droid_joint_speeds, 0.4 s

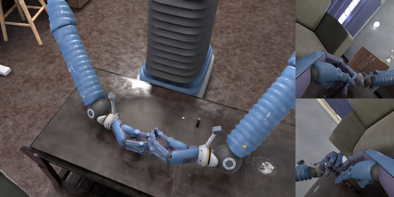R joints 72 19 -109 62 47 37 113, 794 122 79, -27 96 -5, 96 27 -2, 7, tips 14 31 144, 23 53 142, 6 53 142, -9 36 58. L joints 77 34 -112 59 28 59 128, 797 131 117, -42 -90 -6, -90 43 -5, 6, tips 15 -29 144, 24 -50 143, 7 -51 142, -9 -36 58. Torso joints 226. Camera 1203 262 807, -59 -23 -77, -37 93 0

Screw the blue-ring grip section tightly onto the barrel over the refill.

[0.00, 0.00, 0.00, 0.01, 0.00, 0.00, 0.00, 1.00, 0.000, 0.000, 0.000, 0.000, 0.000, 0.000, 0.000, 0.000, 0.000, 0.000, 0.000, 0.000, 0.02, -0.27, -0.11, -0.49, -0.24, 0.58, 0.21, 1.00, 0.000, 0.000, 0.000, 0.000, 0.000, 0.000, 0.000, 0.000, 0.000, 0.000, 0.000, 0.000, 0.000]
